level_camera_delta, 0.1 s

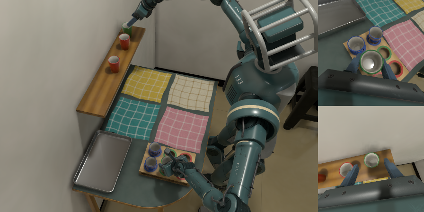R -121 870 1263, -62 77 16, 24 -1 97, 73. L 60 1196 621, -34 76 55, 86 1 52, 54. Base. Camera 2064, 2 78 62, 100 -2 0

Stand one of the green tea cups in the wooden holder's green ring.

R496505501 L501504500500500500497 B500500500
